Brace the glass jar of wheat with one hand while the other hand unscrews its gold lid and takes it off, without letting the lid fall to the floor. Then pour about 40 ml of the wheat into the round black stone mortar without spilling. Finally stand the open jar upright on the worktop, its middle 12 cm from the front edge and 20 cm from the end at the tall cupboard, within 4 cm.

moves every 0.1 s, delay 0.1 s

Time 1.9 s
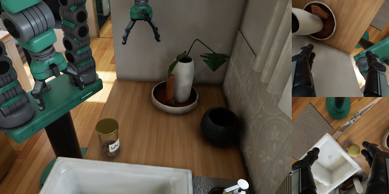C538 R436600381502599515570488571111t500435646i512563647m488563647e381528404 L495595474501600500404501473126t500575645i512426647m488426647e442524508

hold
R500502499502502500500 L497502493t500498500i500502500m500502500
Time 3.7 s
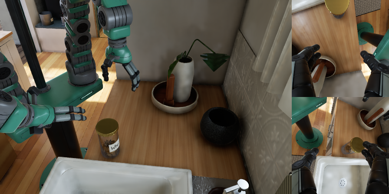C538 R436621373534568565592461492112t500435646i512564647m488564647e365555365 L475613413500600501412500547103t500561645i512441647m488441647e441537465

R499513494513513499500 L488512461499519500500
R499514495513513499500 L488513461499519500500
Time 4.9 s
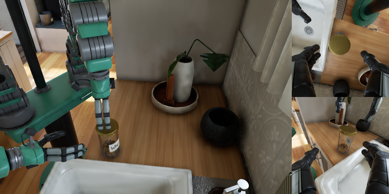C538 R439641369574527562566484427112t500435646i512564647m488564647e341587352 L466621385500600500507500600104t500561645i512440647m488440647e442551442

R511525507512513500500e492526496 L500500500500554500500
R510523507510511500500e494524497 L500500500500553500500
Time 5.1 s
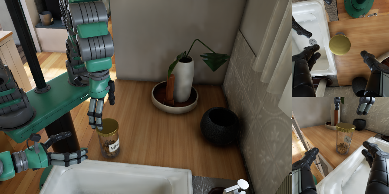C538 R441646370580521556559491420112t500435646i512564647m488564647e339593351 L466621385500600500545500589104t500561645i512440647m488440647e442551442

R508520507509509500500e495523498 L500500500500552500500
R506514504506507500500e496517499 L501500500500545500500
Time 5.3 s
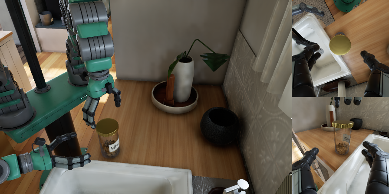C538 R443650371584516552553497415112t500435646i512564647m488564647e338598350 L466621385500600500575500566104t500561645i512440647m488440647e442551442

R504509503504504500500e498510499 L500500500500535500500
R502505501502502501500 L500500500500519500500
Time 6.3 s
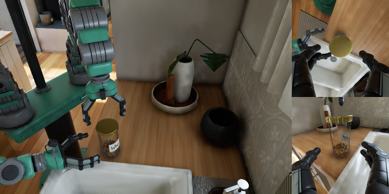C538 R453655377586515550550500413102t500441646i512560647m488560647e346603350 L466627384500600500597500525096t500557645i512443647m488443647e441552442

R522506512e518507501 L500514500500511500500t500498500i500504500m500504500
R518504511i500496500m500496500e517503501 L500513501500508500500t500499500m500503500
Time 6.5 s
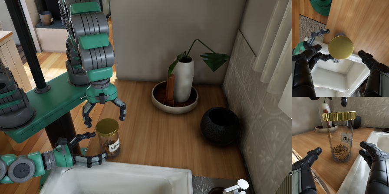C538 R458656380586515549550500413089t500446646i512552647m488552647e350605350 L466630385500600501599500517084t500550646i512449647m488449647e441553442

R516502510t500497500i500498500m500498500e517500501 L500513500499505500500t500502500i500501500m500501500
R514502508t500509501i500489500m500489500e514500501 L500512499t500491500i500508500m500508500
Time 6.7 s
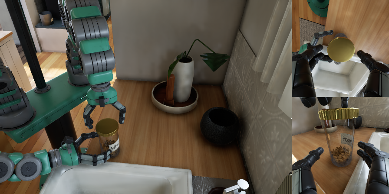C538 R461657382586515549550500413087t500447646i512551647m488551647e354605350 L466633384500600500599500512088t500553646i512448647m488448647e441554442

R511502507t500499500i500499500m500499500e510502502 L500510500t500501500i500500499m500500499
R506501504t500504500i500497500m500497500e505502501 L500507501t500502499
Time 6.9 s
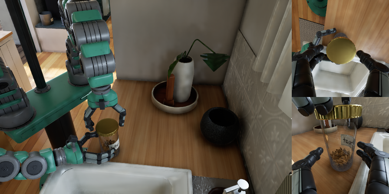C538 R464657383586515549550500413078t500451646i512546647m488546647e357605350 L466635384500600500599500512079t500549646i512453647m488453647e441554441

Rt500498499i500504500m500504500e501501501 Li500495500
Lt500502500m500497500
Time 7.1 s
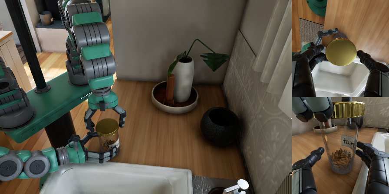C538 R464657383586515549550500413081t500450646i512547647m488547647e357605350 L466636385500600500599500512086t500553645i512449646m488449646e441554441

Rt500501500i500498500m500498500 Lt500497500i500504500m500504500
Rt500506500i500496500m500496500 Lt500492500i500505500m500506500
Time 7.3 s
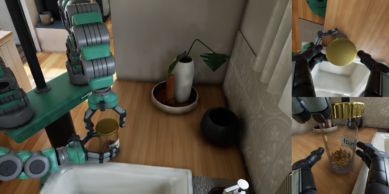C538 R464657383586515549550500413081t500450646i512548647m488548647e357605350 L466636385500600500599500512085t500552645i512450647m488450646e441554441

Lt500493500
Ri500495500m500495500 Lt500496500i500505500m500505500
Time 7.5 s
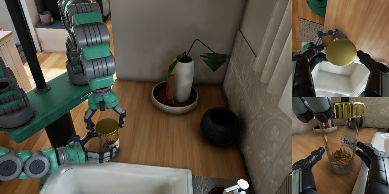C538 R464657383586515549550500413075t500453646i512546647m488546647e357605350 L466636385500600500599500512078t500548645i512452647m488453646e441554441

Ri500496500m500496500 Lt500503500i500505500m500506500
Ri500495500m500495500 Li500505500
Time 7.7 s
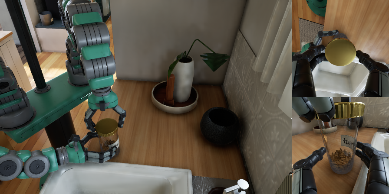C538 R464657383586515549550500413071t500455646i512543647m488543647e357605350 L466636385500600500599500512076t500548645i512455647m488456646e441554441

Rt500502500i500495500m500495500 Li500505500m500505500
Rt500504500i500500499 Li500505500m500500501
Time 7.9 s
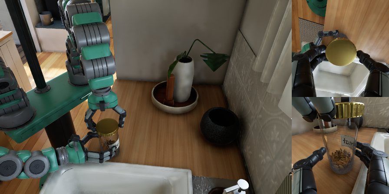C538 R464657383586515549550500413070t500455646i512542647m488542647e357605350 L466636385500600500599500512076t500551645i512457647m488457646e441554441

Rt500504500i500501500m500501500 Li500505500
Rt500505500 Lt500492500m500505500
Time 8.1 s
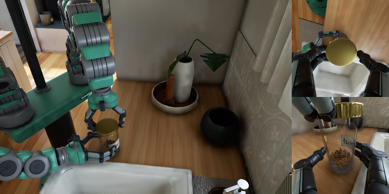C538 R464657383586515549550500413067t500458646i512543647m488542647e357605350 L466636385500600500599500512076t500551645i512459647m488457647e441554441

Rt500505499i500495500m500495499 Lt500477498i500515498m500516498
Rt500519497i500483498m500482498 Lt500464494i500525495m500527495
Rt500532491i500473495m500473495 Lt500461491i500530493m500529493
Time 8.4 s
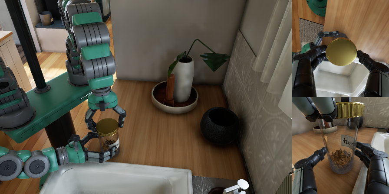C538 R464657383586515549550500413064t500460645i512540647m488540647e357605350 L466636385500600500599500512070t500546645i512459647m488459647e441554441

Rt500536489i500471494m500471494 Lt500461491i500531493m500531493
Rt500538488i500470493m500470493 Li500532493
R500500500 L500499500500498500500
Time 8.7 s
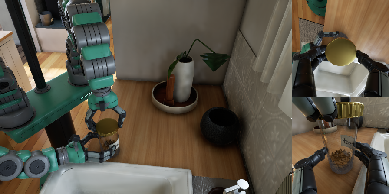C538 R464657384586515549550500413062t500461645i512540647m488540647e357605350 L466636385500600500599500512070t500546645i512460646m488459647e441554441

L500499500500495500500
Rm500469493 L500499500500493500500
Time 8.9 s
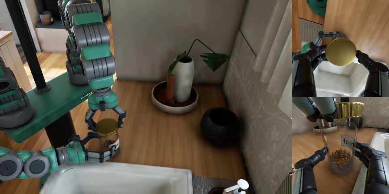C538 R464657384586515549550500413062t500461645i512540647m488540647e357605350 L466636384500600500599500514070t500546645i512460647m488459647e441554441

L500499500500491500500
L500499500500489500500
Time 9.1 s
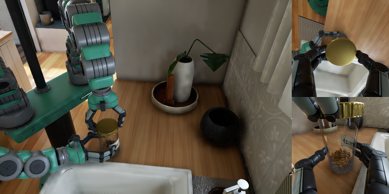C538 R464657384585515550551500414062t500461645i512540647m488540647e358605350 L466636384500600500598500519070t500546645i512460647m488459647e441554441

L500499500500487500500
L500499500500484500500
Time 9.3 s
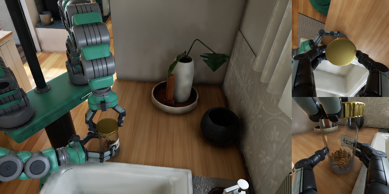C538 R464657384585515551551500414062t500462645i512541647m488541647e358604350 L466636384500600500596500528070t500546645i512460647m488459647e441554441

L500499500500482500500
L500500500500481500500
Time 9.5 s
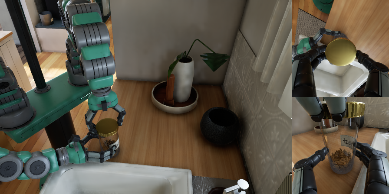C538 R464657384585515551552500414062t500462645i512541647m488541647e358604350 L466636384500600500593500536070t500546645i512460647m488459647e441555441

L500500500500482500500
L500499500500488500500
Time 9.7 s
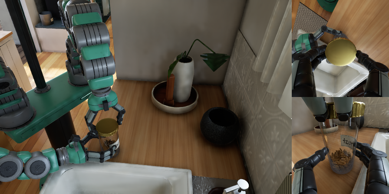C538 R464657384585515551551500414062t500462645i512541647m488541647e358605350 L466636384500600500588500547070t500546645i512460647m488459647e441555441

L500500501500494500500
hold
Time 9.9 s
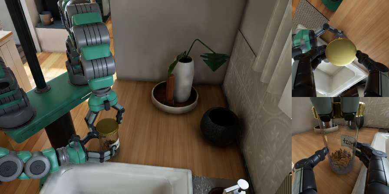C538 R464657384585515550551500414062t500462645i512541647m488541647e358605350 L466636384500600500585500553070t500546645i512460647m488459647e441555441

hold
L500500500500488500500
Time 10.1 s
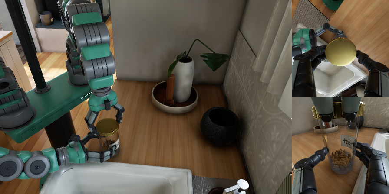C538 R464657384585515550551500414062t500462645i512541647m488541647e358605350 L466636384500600500584500554070t500546645i512460647m488459647e441554441

L500500500500476500500
L500500500501467500500
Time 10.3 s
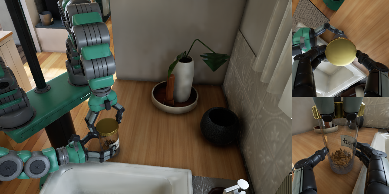C538 R464657384585515550550500414062t500462645i512541647m488541647e357605350 L466636384500600500578500563070t500546645i512460647m488459647e441555441

L500499500501461500500
L500499501500455500500
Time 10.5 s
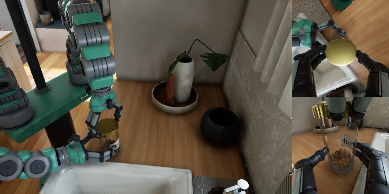C538 R464657384586515550550500413062t500462645i512541647m488541647e357605350 L466636384500600500560500580070t500546645i512460647m488459647e441555441

L499500501500451500500
L499500501501450500500
